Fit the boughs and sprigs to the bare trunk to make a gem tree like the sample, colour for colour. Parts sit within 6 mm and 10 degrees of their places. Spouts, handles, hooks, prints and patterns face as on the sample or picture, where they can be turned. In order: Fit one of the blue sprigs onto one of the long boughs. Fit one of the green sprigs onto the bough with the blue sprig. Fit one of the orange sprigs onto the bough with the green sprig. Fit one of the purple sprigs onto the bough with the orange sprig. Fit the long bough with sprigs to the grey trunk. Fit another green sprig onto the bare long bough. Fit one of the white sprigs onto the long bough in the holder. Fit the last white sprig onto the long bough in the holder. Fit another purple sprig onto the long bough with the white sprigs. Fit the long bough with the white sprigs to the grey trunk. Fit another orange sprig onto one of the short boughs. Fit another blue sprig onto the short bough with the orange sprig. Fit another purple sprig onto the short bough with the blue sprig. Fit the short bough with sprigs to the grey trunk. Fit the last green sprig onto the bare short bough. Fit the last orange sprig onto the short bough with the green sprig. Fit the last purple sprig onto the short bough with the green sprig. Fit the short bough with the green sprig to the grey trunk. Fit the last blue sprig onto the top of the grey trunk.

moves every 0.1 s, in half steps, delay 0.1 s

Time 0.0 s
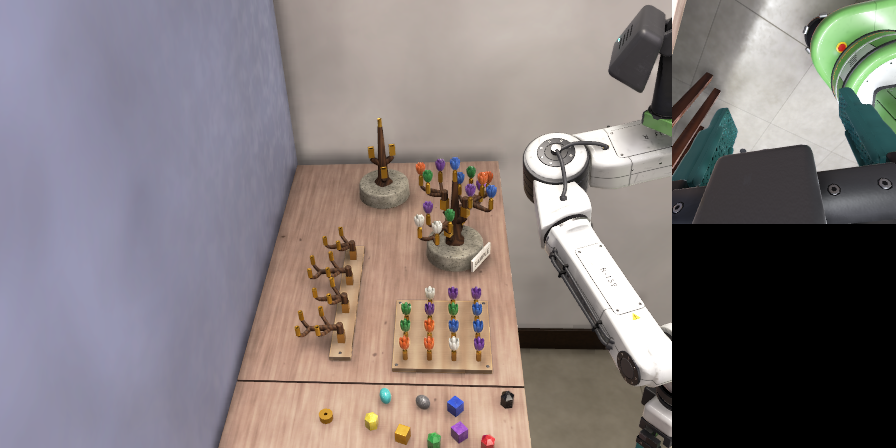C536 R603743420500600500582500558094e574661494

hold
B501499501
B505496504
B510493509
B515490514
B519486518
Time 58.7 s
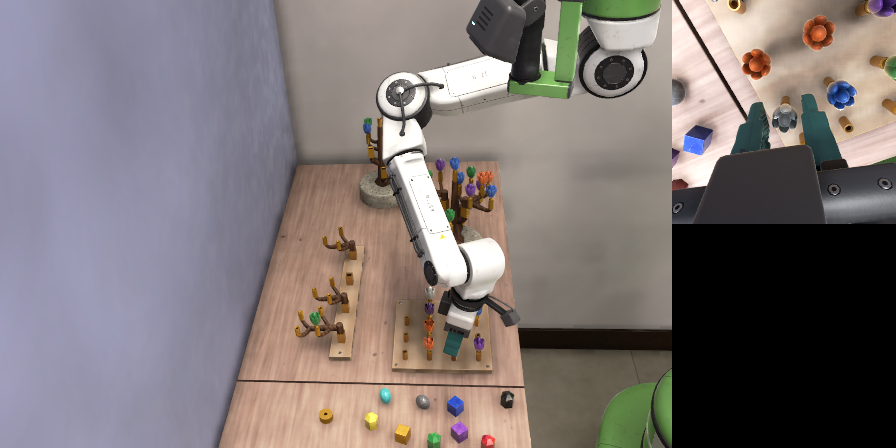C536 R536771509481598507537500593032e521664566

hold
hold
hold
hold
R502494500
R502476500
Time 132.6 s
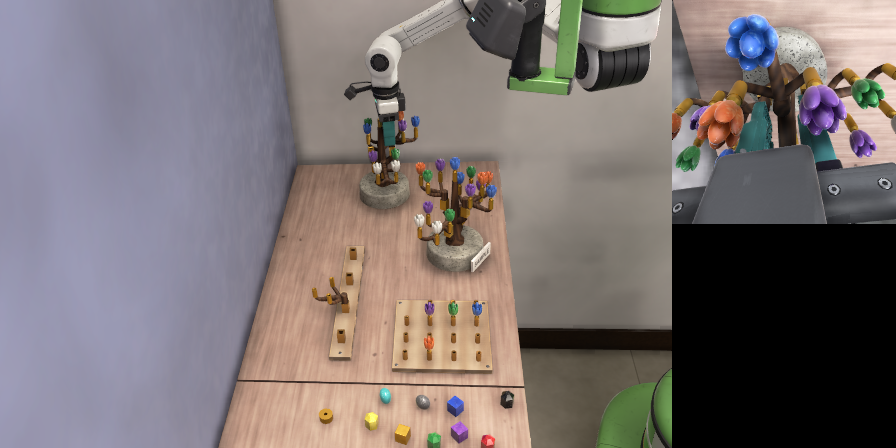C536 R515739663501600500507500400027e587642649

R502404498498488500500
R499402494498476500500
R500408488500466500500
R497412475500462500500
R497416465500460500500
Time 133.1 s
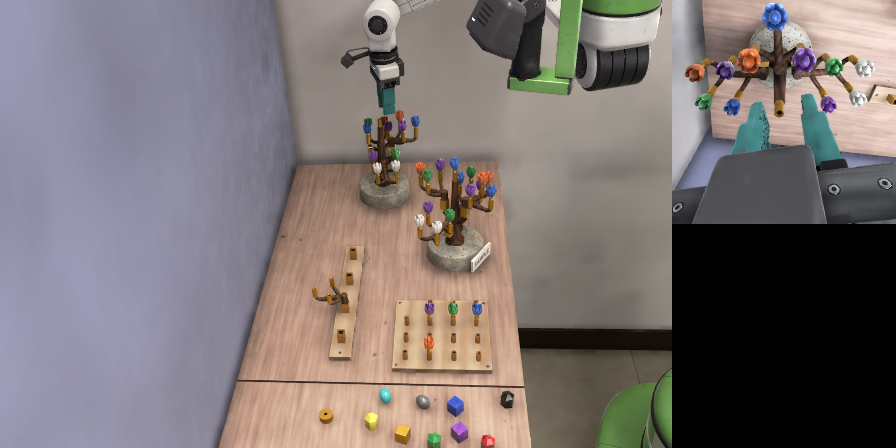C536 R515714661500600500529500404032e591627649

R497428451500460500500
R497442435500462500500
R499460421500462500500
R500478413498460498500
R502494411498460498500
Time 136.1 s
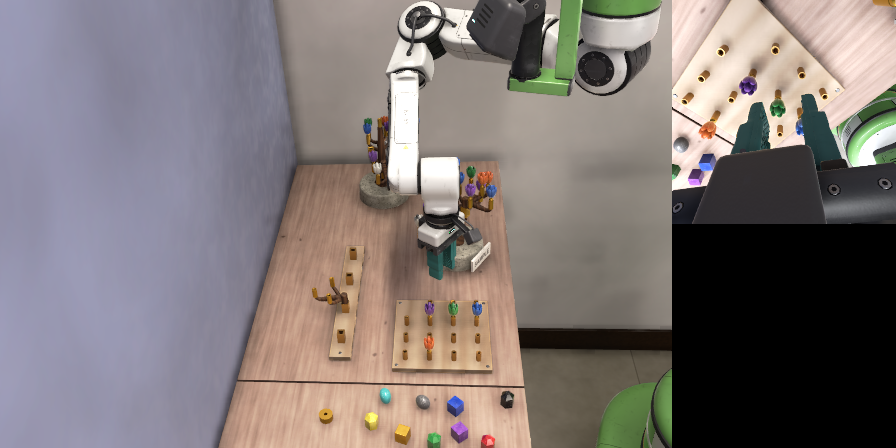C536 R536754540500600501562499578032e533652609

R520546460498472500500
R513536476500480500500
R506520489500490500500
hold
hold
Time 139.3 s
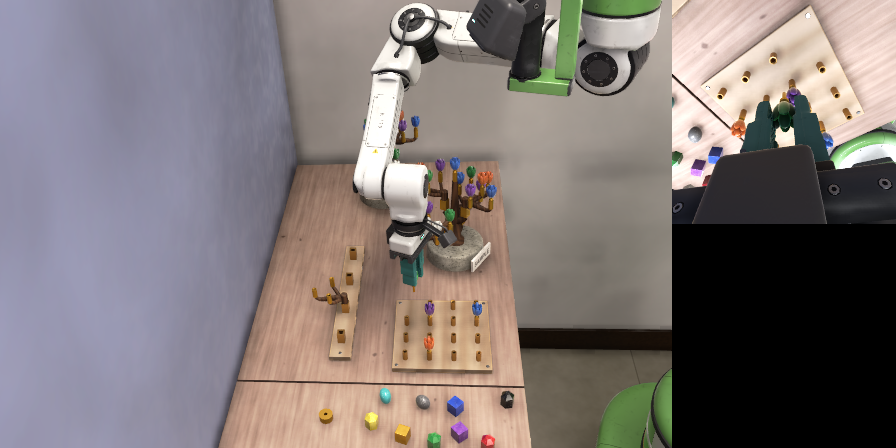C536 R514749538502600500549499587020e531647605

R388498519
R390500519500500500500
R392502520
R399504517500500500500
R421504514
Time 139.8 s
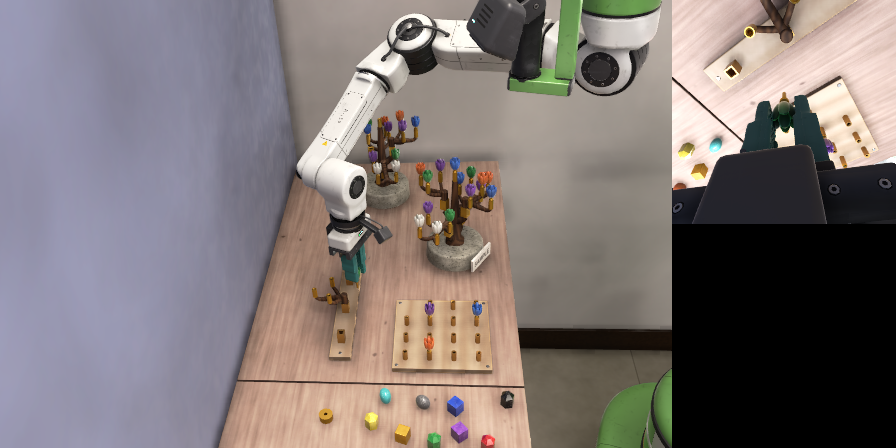C536 R484749543503600500550499587020e528653599

R444502509
R471502506
hold
hold
hold
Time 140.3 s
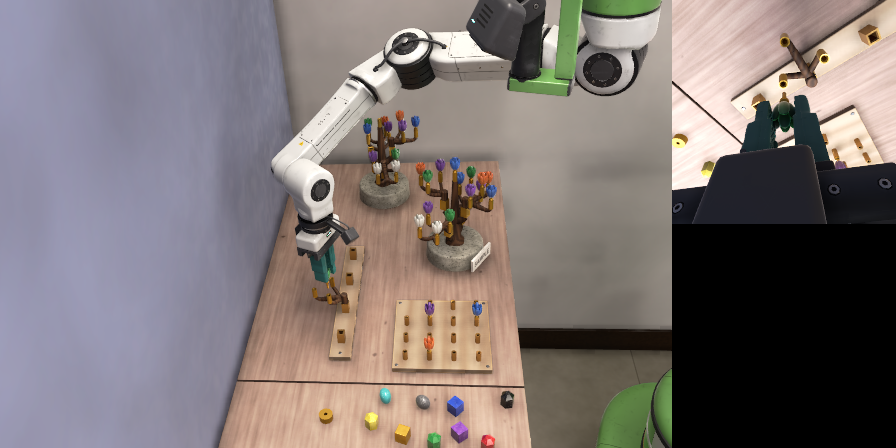C536 R474749544503600500549499587020e527656596

R500514500
R498530500500502500500
R500532500
R500524500
R500522500
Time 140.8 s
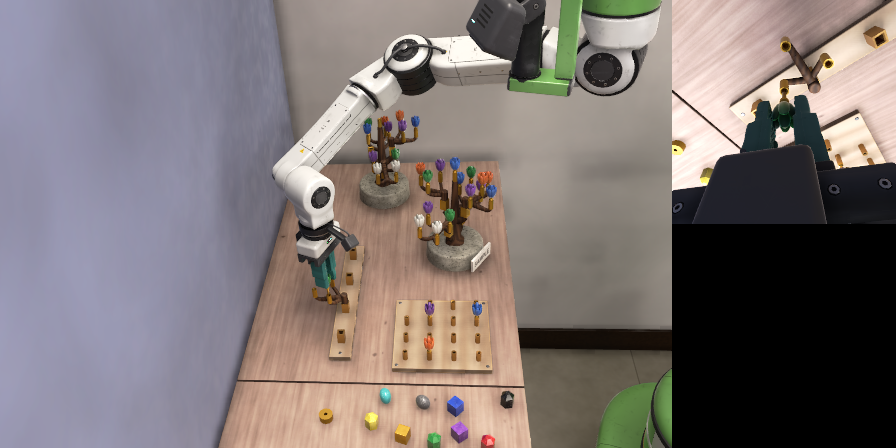C536 R474755545503600500550498586020e527660595

R500524498
R502522498
R502516500
R502510500
hold
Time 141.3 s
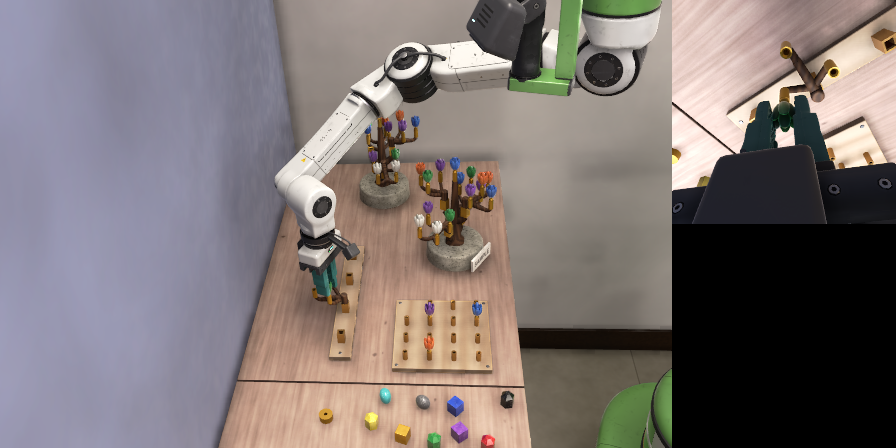C536 R474759544502600500550499586020e527662593

hold
R502502500500500502500
R502498502501500504512
hold
hold
R500498500
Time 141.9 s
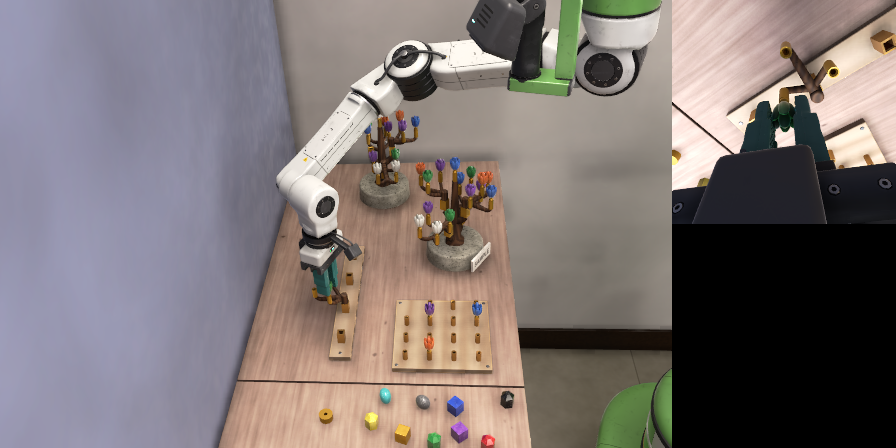C536 R474759544501600501550499586030e527661594

hold
hold
R500494498
R500478500
R502460498
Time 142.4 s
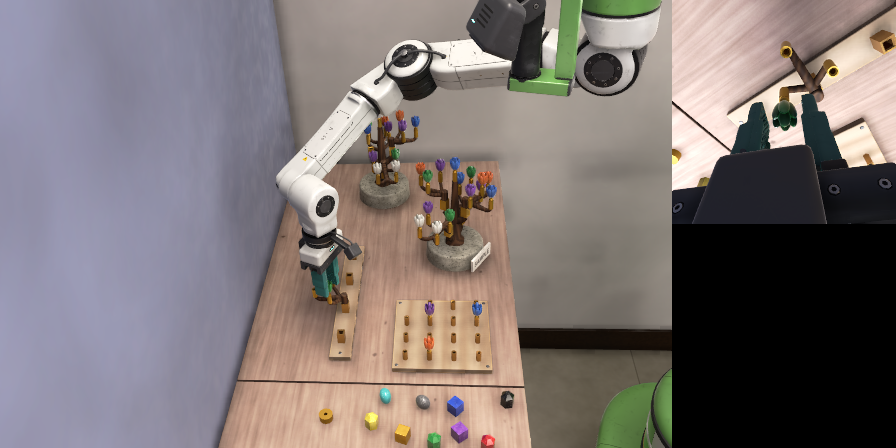C536 R474757544501600501550499586032e527660595

R511456493500496500500
R527464481500492500500
R551480467500488500500
R571496453500484500500
R582510445500482500500
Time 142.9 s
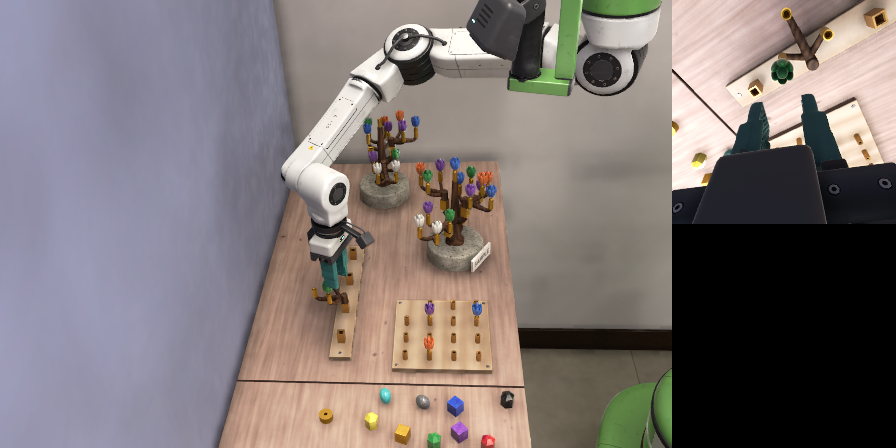C536 R484750538500600501543499590032e527653597

R582518443500480500500
R584522443498480500500
R584524443498480500500
R585526441500480500500
R582528443500482498500
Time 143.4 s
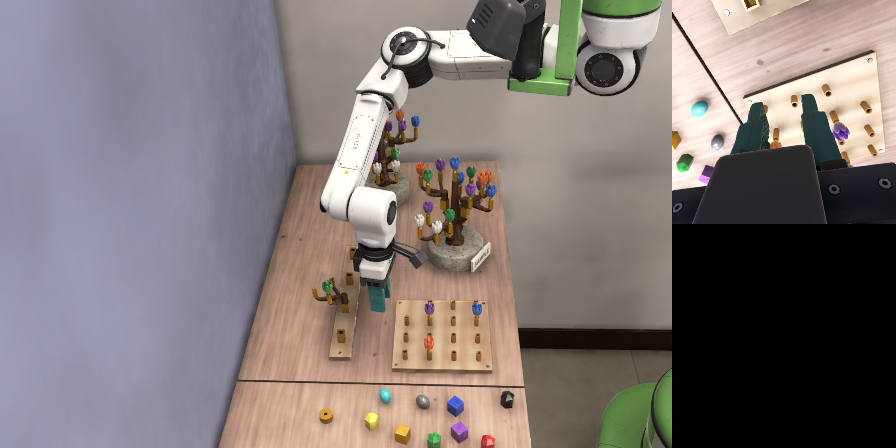C536 R506756523499600500526500597032e525654591

R580528446500482498500
R575524450500482500500
R560518458500486500500
R542514471500490500500
R520508487
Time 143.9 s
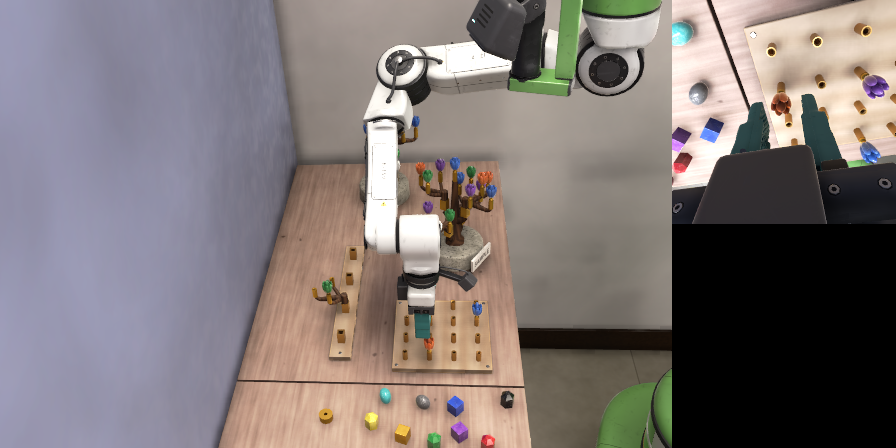C536 R523762511499600501512500599032e522658580

hold
hold
R500524500
R500548500498500498500
R500548500
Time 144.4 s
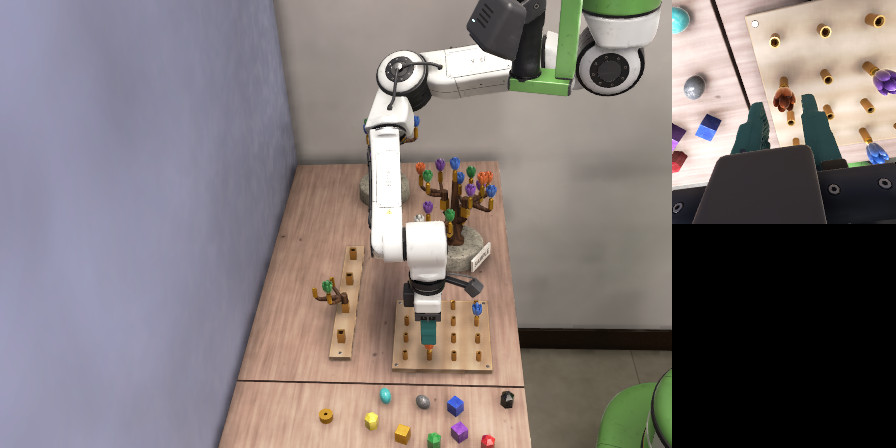C536 R524769511501600500512500599032e522662579

R500532500
R502514500
R500504500
hold
R500500500500500500468
hold
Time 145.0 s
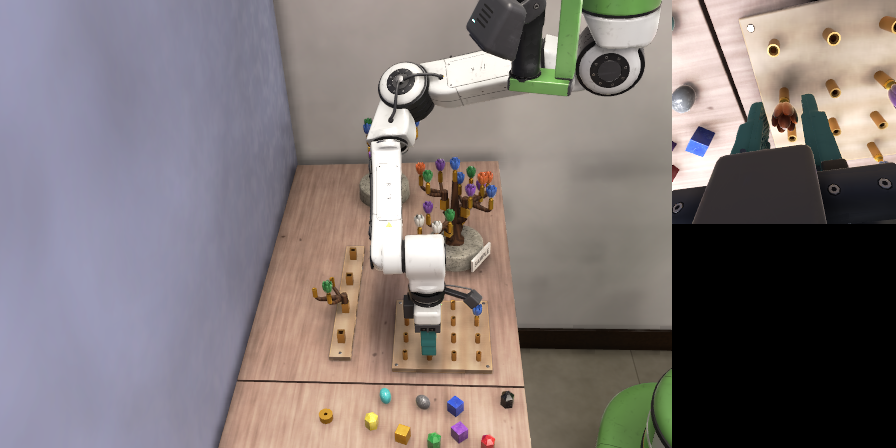C536 R524772511501600500511500599032e523665578

hold
R500498500
hold
hold
R500494500
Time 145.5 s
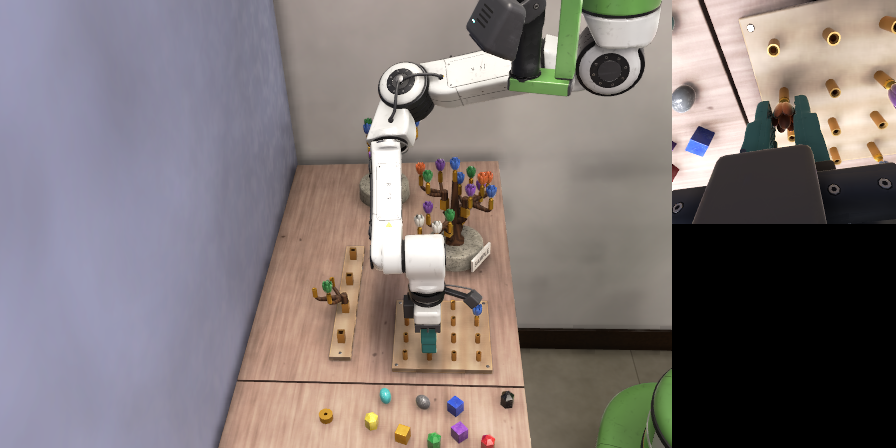C536 R524771511501600500511500599020e523665578

R500474500
R500452502
R500434512
R498428528
R493432554
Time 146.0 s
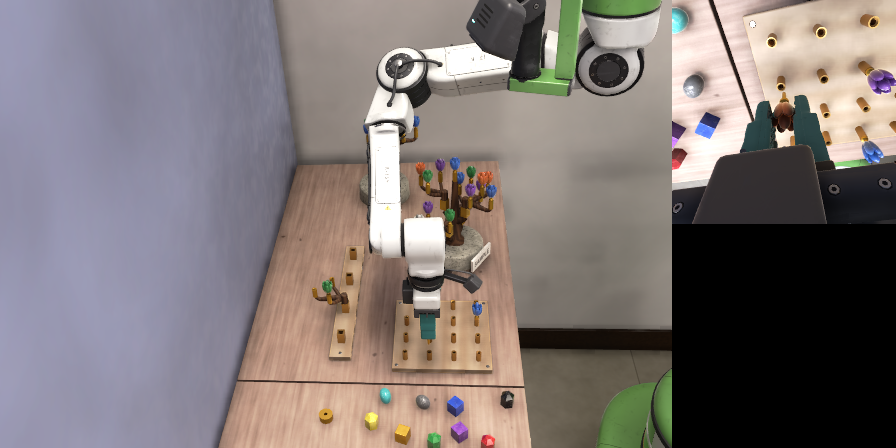C536 R524759513500600500511500599020e522655583

R483444578
R473456593
R463466594500500498500
R451476590
R440480587
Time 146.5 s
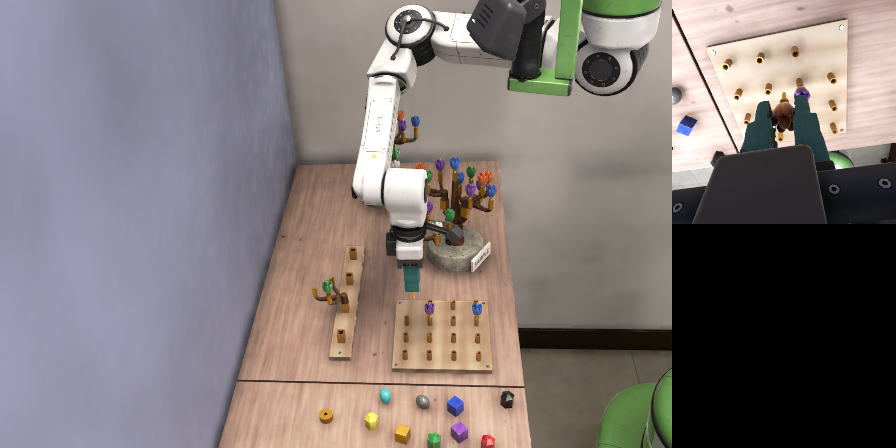C536 R516748536501600500511500599020e530644604

R429484577
R418488568500500498500
R408494552
R402498541
R398502527
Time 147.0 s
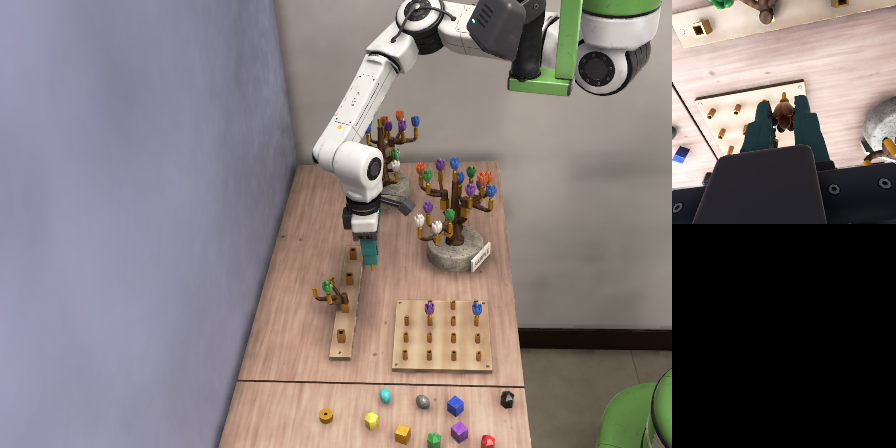C536 R490745553503600500511500599020e534646611

R395508514
R397512500500500500500
R406518491
R431524489
R457526490
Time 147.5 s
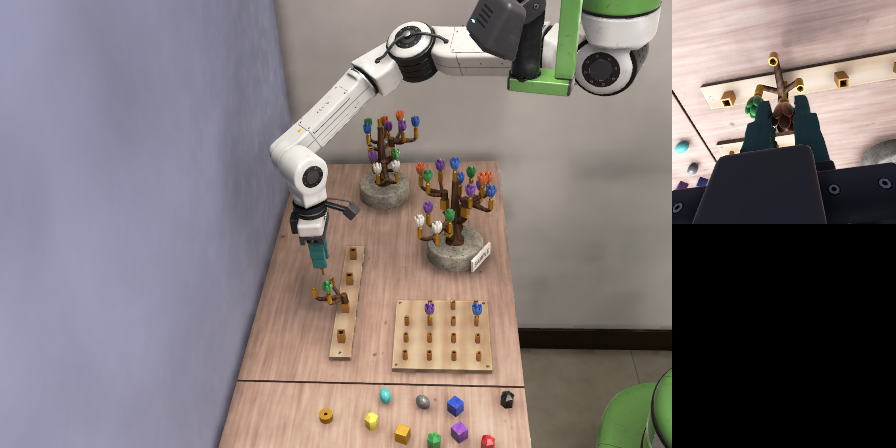C536 R469749553504600499511500599020e528656598

R479516493
hold
hold
R502500500
R502504500
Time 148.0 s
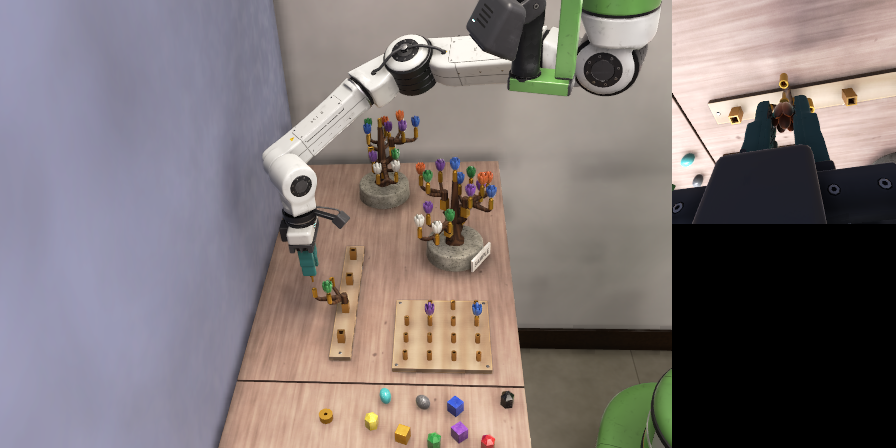C536 R466751552503600499511500599020e527658595

R500516500
R498530498500502498500
R500532498
R502524500
R502520500
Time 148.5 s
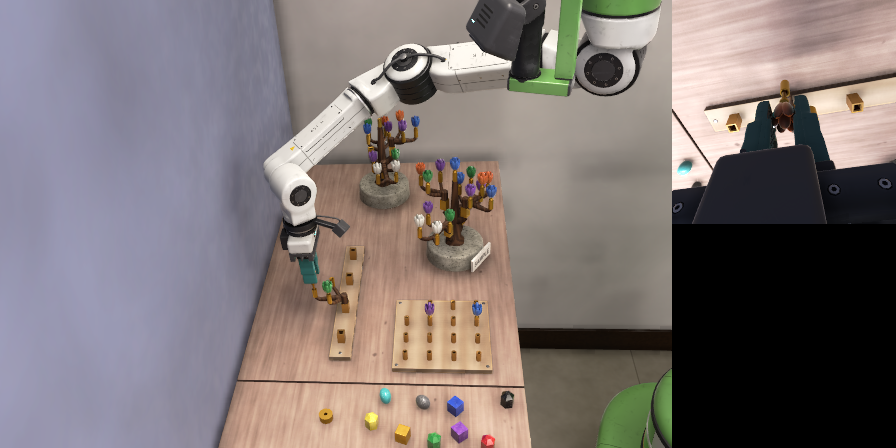C536 R466757552504600500512500599020e526663592

R500524500
R502522500
R502518500
hold
R502510500
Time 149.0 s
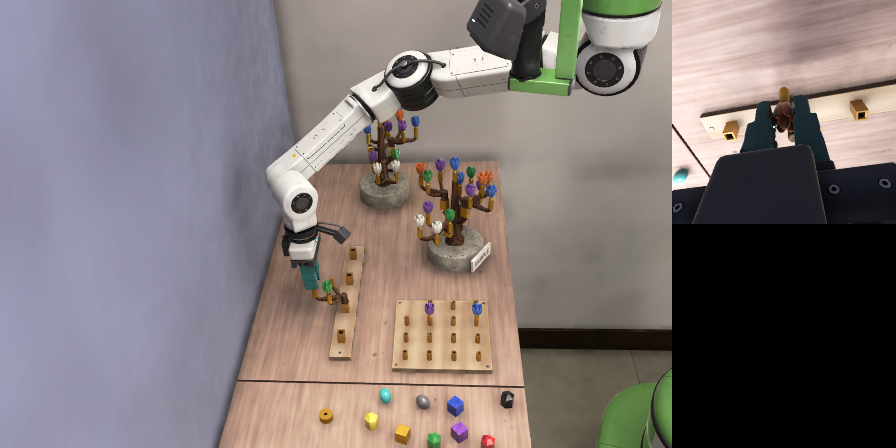C536 R466761552504600500512500599020e527665591

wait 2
R502504498501500504500
R502500498501500506513
hold
R502500500
hold
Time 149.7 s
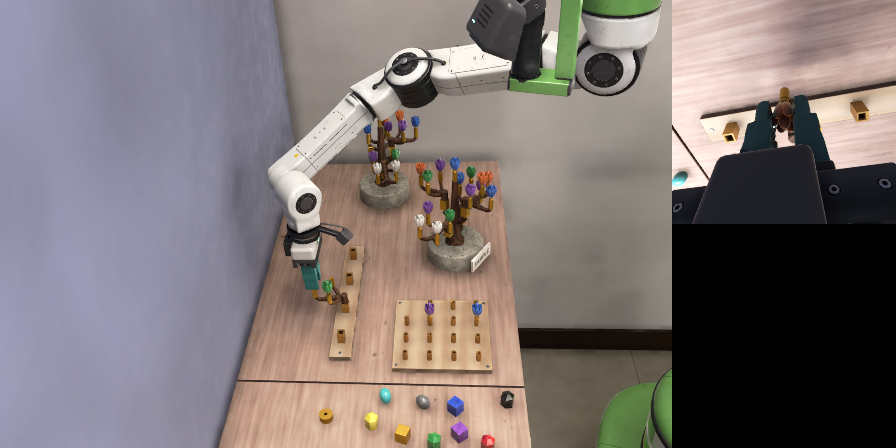C536 R466761552501600500512500599020e527664593

hold
hold
R500494500
R500476500
R500452500
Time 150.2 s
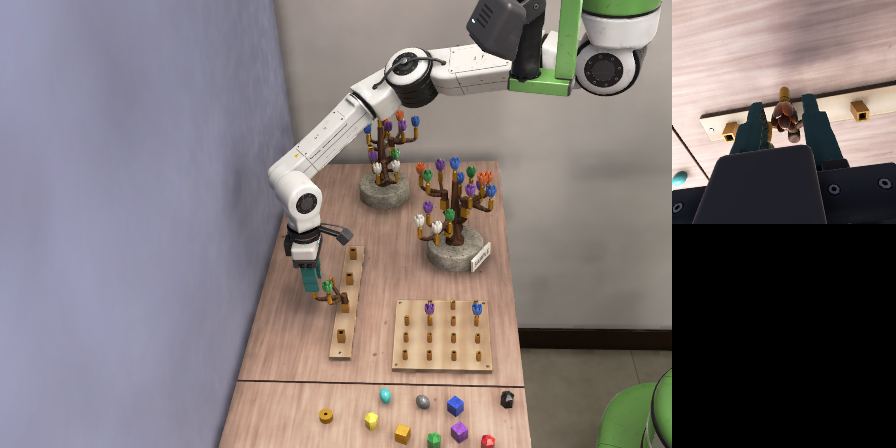C536 R466760552501600500512500599033e527663593

R506426499499510504500
R519414494501520506500
R540426487501524506500
R561450480501522506500
R582480479501524506500
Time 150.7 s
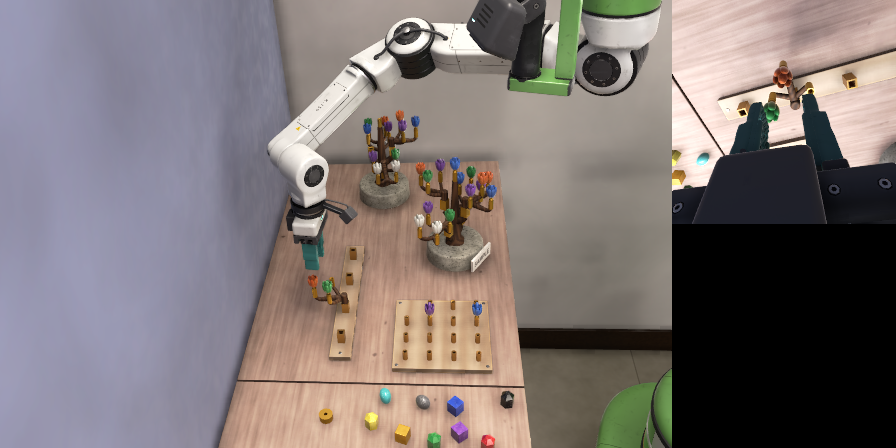C536 R472742550496600501526500597033e529647602

R592502474503526506500
R595520472503526504500
R593530472503526506500
R592538474503528506500
R590540474503528506500
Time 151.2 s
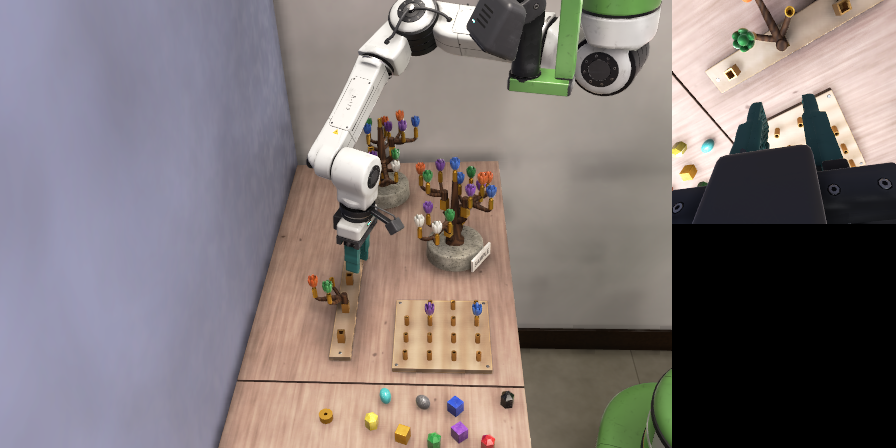C536 R496746544490599505547500588033e530641602

R588544476503526504500
R588546476505526505500
R586546477505526505500
R580544478505524505500
R561536484503520504500
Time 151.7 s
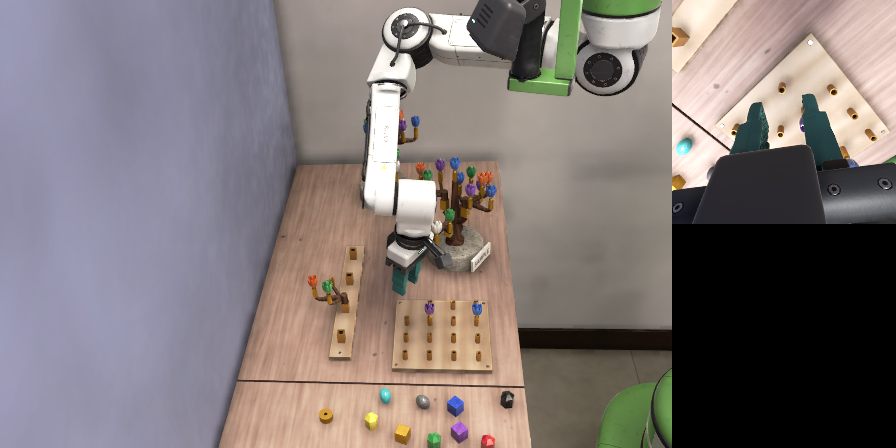C536 R519758538487598512567500575033e525649594

R542526488502514502500
R523512495
R508502499502502500500
hold
hold
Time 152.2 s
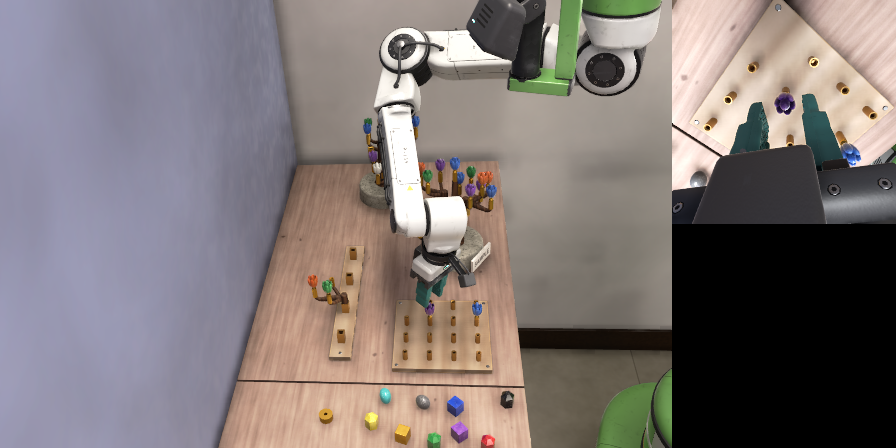C536 R527762535486598515572500569033e524653591

R500526498
R501550496
R500548498
R498530502
R499514504
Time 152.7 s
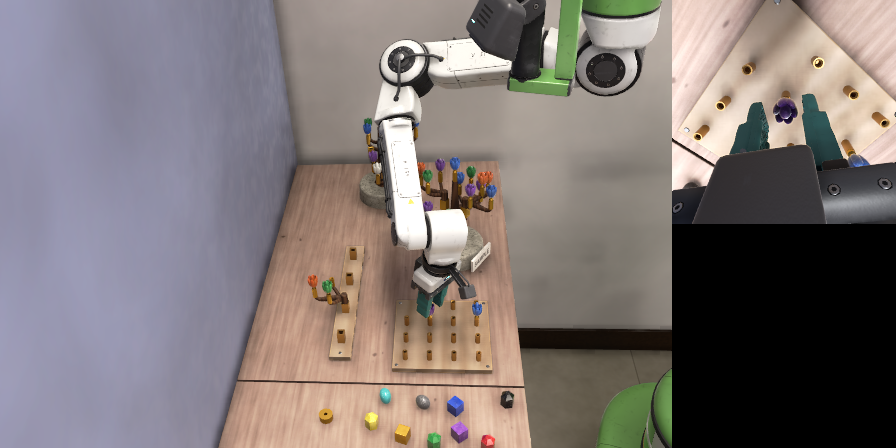C536 R527770535487598515572500569033e525659589

hold
hold
R500498500500500500467
hold
hold
hold
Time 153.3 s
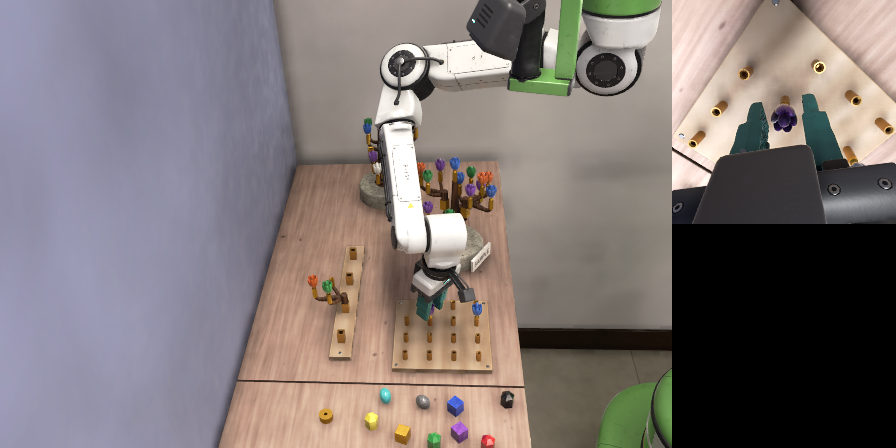C536 R527771535487598515572500569029e525660589

hold
hold
R500496500
R500478498
R498458500
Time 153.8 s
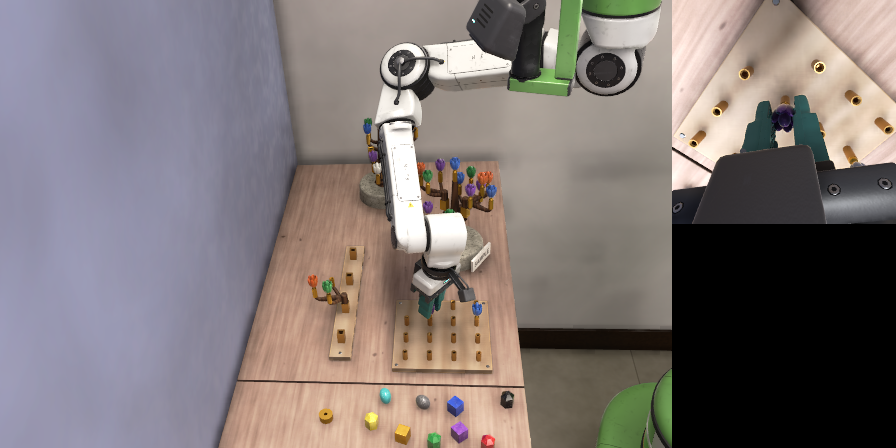C536 R527768535487598515572499569020e525658589

R496446503
R485444508
R461450517
R436458528500502498500
R421468536
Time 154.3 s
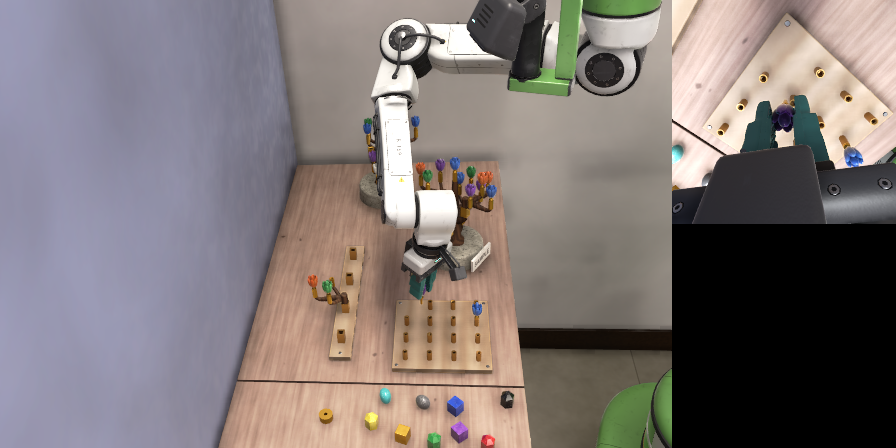C536 R519757539487598515573499569020e526647594

R414474539
R410480540
R408484542498500498500
R410488540
R410488540
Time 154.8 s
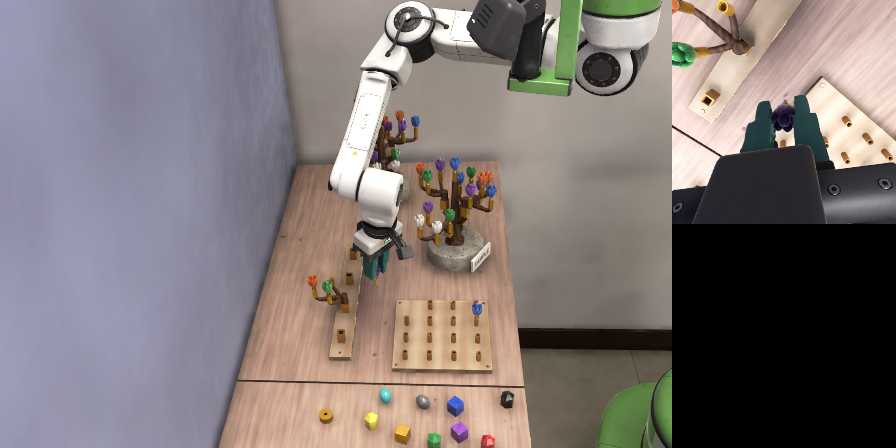C536 R493751550489598514573498568020e529644601

R414488539
R420490538502500500500
R437494530
R455496518500500500500
R477496509
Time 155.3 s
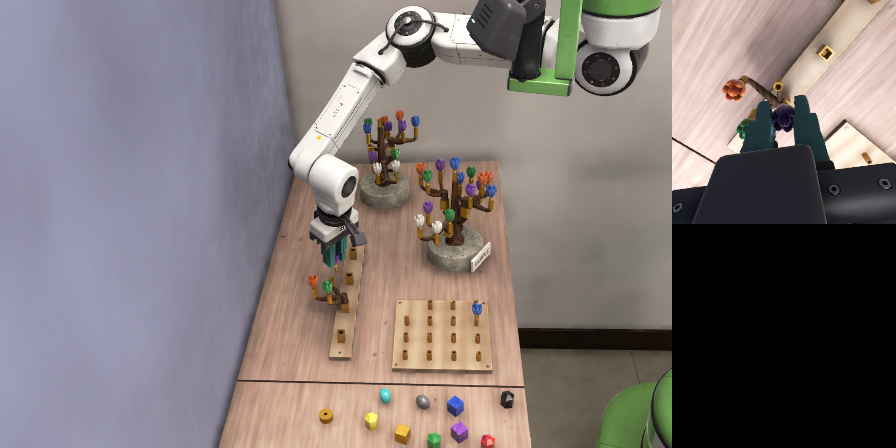C536 R476750557490598515573498568020e529647601

hold
hold
hold
R500516500500498500500
R498532500
R498534500
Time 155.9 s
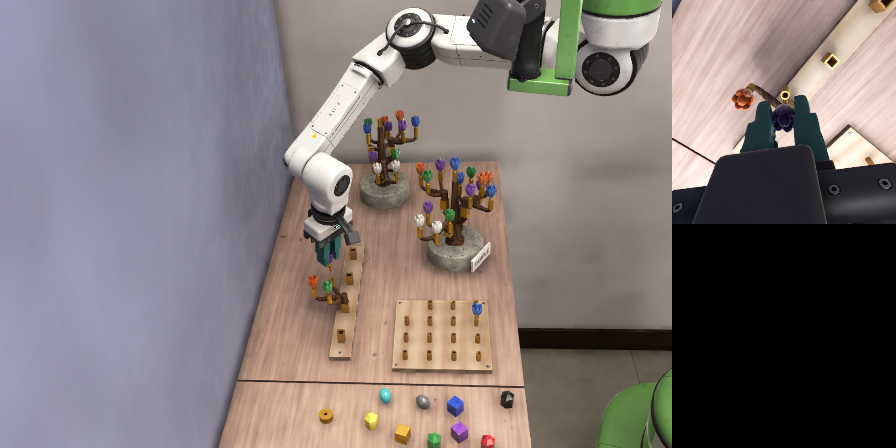C536 R475752558490598514573498569020e528650600

R500524500
R502522502
R502524502
R502522502
R502516500
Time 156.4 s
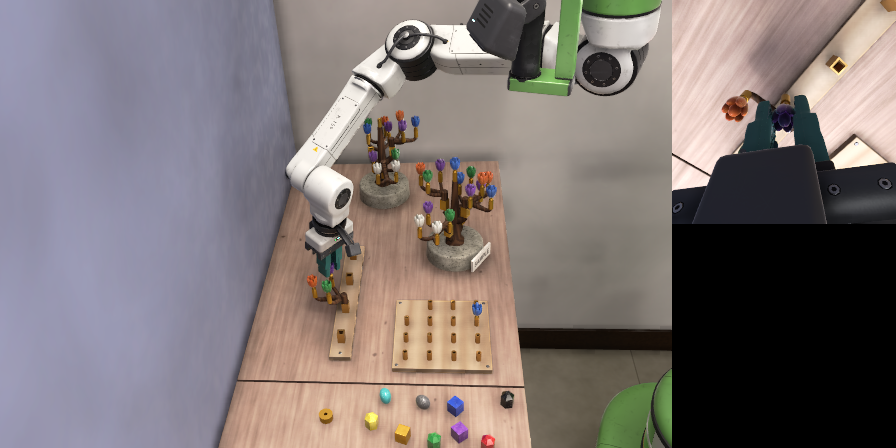C536 R475758558489598514573498569020e528654599

R502510500
hold
hold
R502504498500500502500
R504500499499500504513
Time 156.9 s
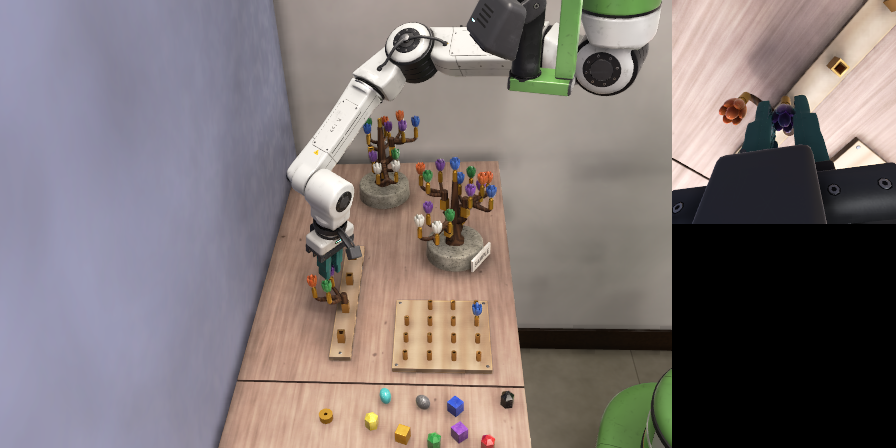C536 R475759558488598514573498569020e528654599

R502498498499500504500
hold
hold
hold
hold
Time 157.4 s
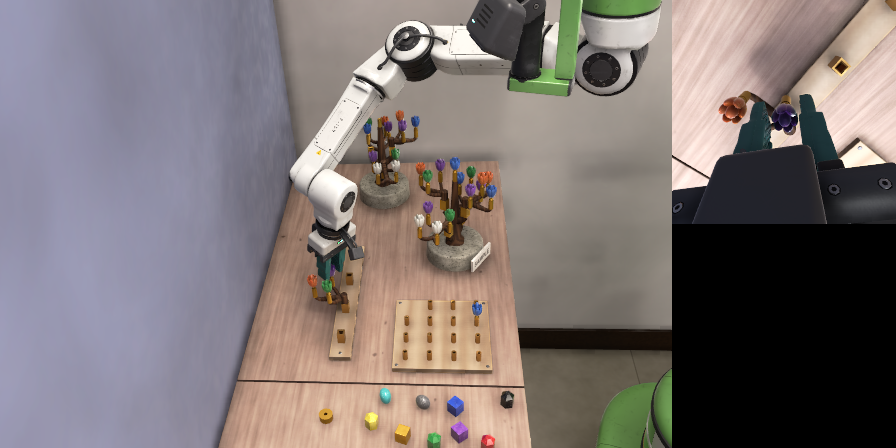C536 R475759558487598514573500569033e528653599

R500494500
R500476500
R500456500500504500495
R502458502498516500500
R504472503498528498500
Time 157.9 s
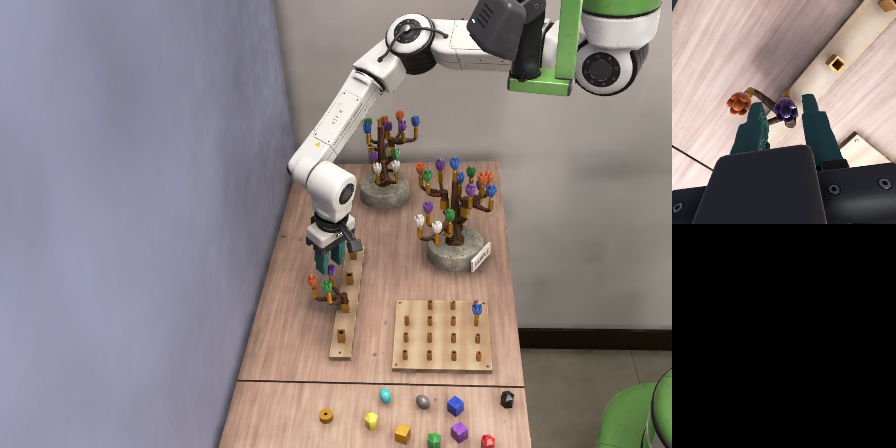C536 R476752558488598514578500563033e529649601

R506482501498536498500
R506482501498538498500
R506482503498538500500
R509482505498538500500
R511484506498538500500
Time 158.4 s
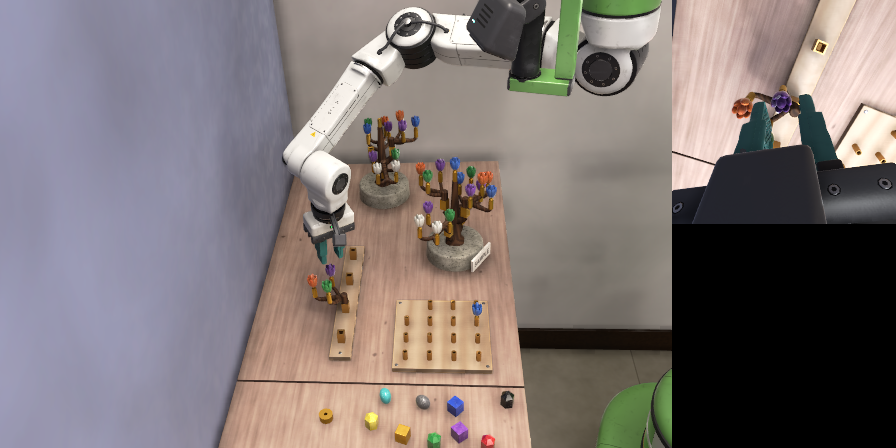C536 R477747559494599516593500536028e529646601

R515488506498538500500
R517492506496538499500
R519496507496538499500
R519500507498538500500
R518504504498538500500
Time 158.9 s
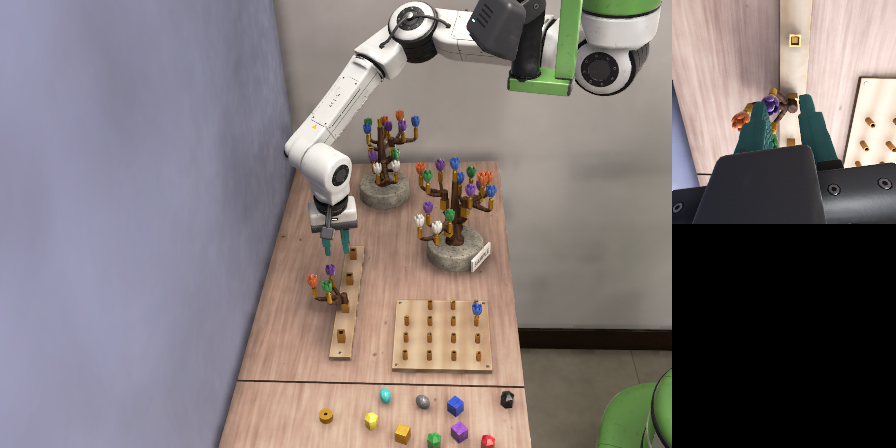C536 R481746560499599514600501501028e530645604

R518508504498538500500
R516512502498538500500
R514514498498538500500
R512516498498538502500
R510516497498538502500
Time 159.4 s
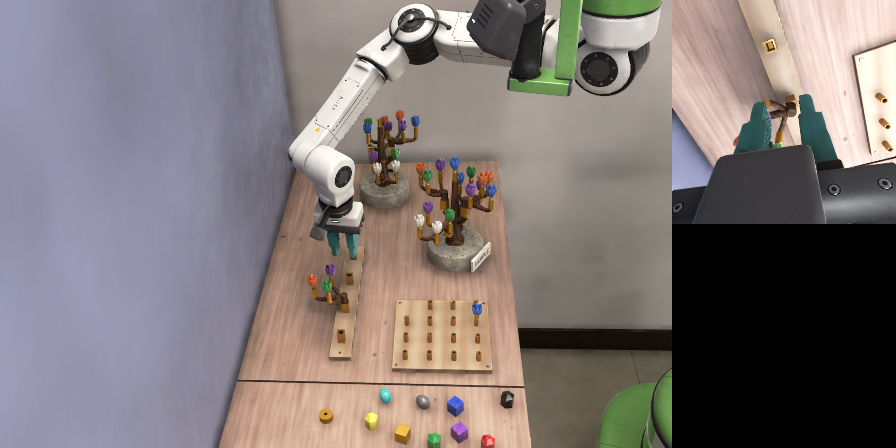C536 R485749561504599512594501466028e531648605

R509516495496538501500
R505516493496536501500
R505516493498536502500
R503516490498538502500
R501516490498538502500
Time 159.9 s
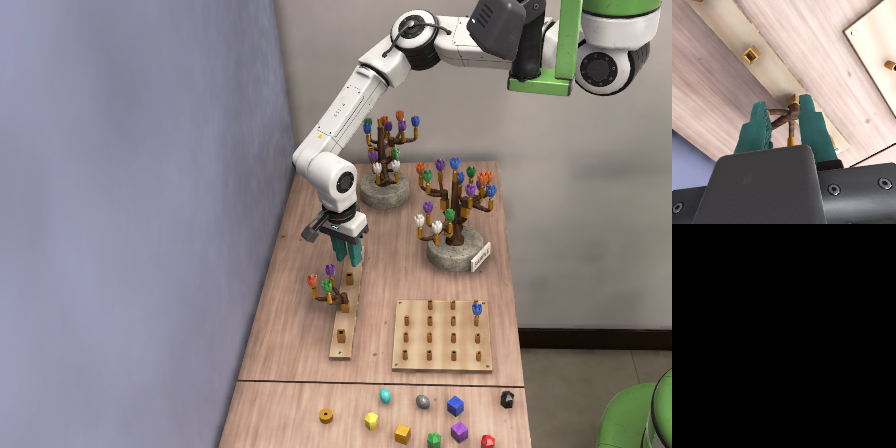C536 R487754559506600507575500434028e531651606

R501516490498538502500
R500516488500538502500
R499516490500538502500
R497516490498538502500
R497514490498538502500
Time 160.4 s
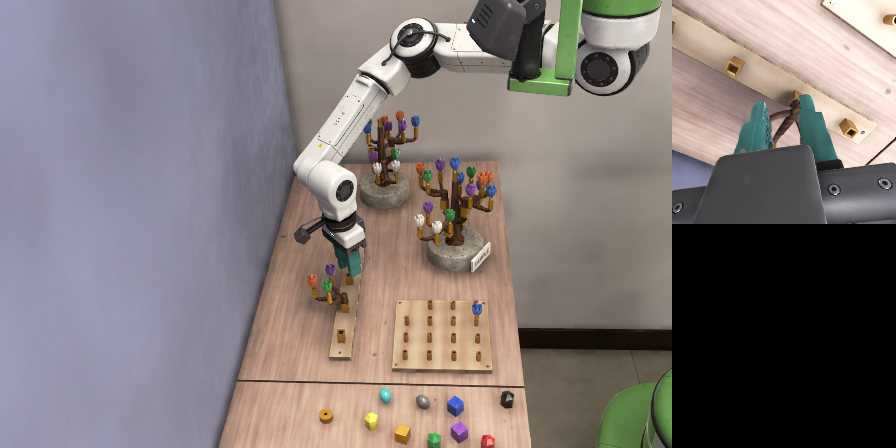C536 R487758556506600504550500413028e531655604

R498514488500538502500
R496514487499538504500
R494514487499538504500
R494512487500536502500
R494512487500536502500
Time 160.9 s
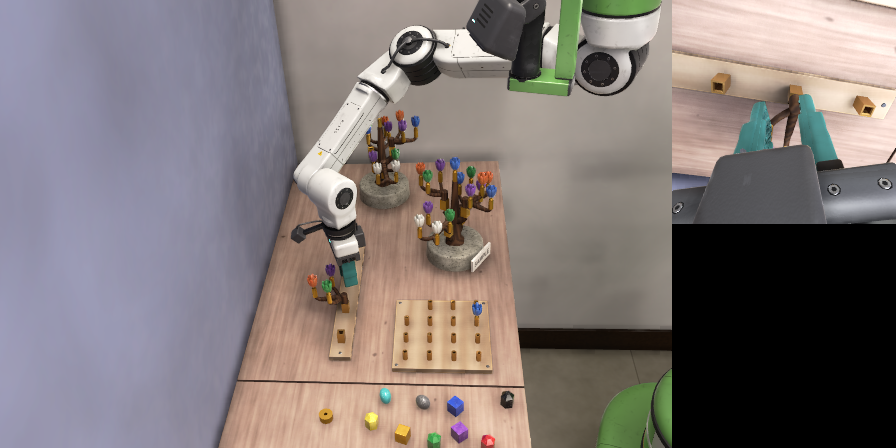C536 R485762553505600501517500402028e530658602

R494512487499536504500
R493510489499534504500
R495506491500528502500
R495504493500520500500
R499502494500510500500
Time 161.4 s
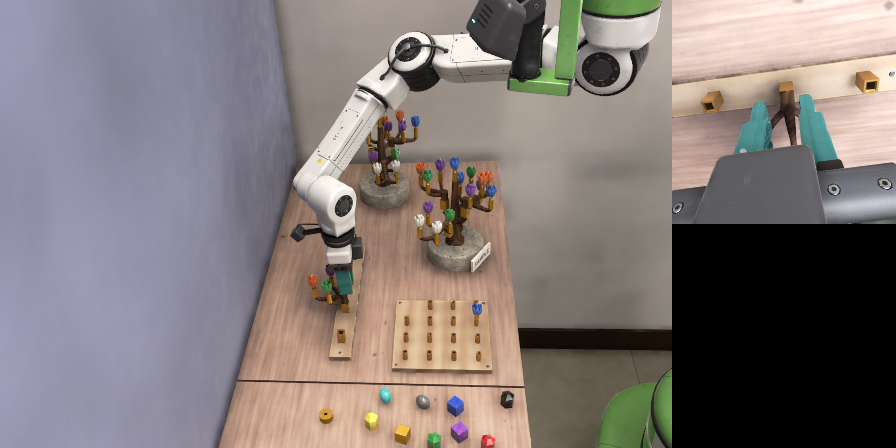C536 R484764550503600500490500401028e529660600

hold
R500500500
hold
R500502500
R500520500498500502500
R500538502
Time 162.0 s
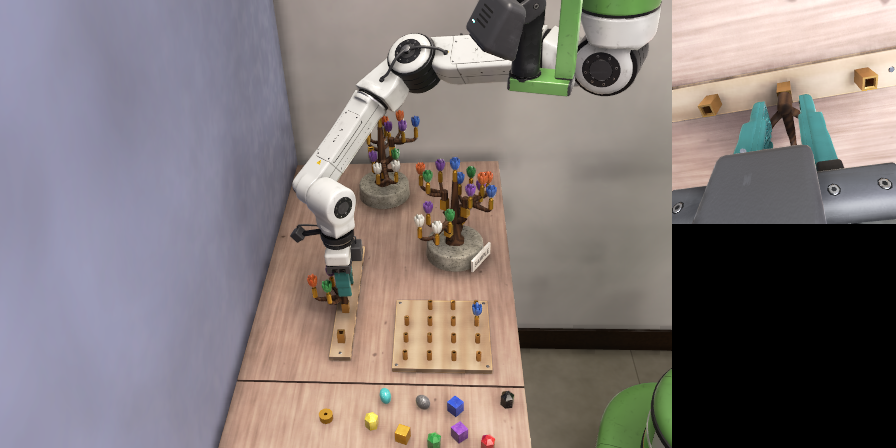C536 R484766550503600499489500401028e529661600

R500540502498500500500
R500528500
R500516500
hold
hold
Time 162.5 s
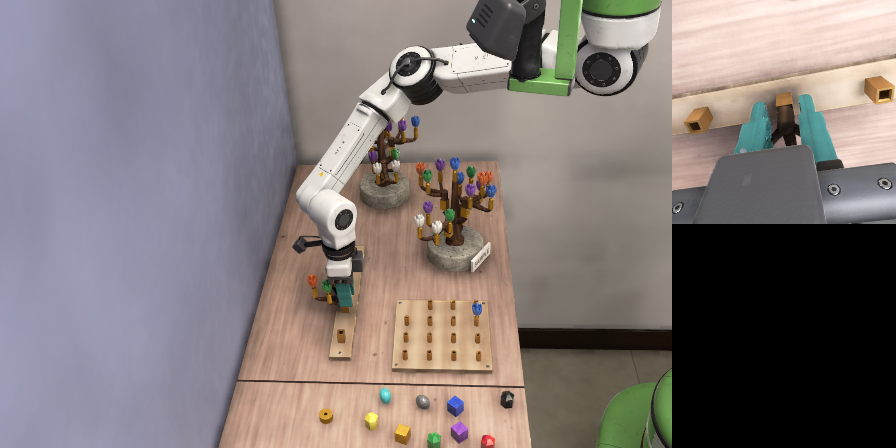C536 R483773550503600498489499401028e530666598

R502498500500500500472
hold
hold
R500500500
hold
hold
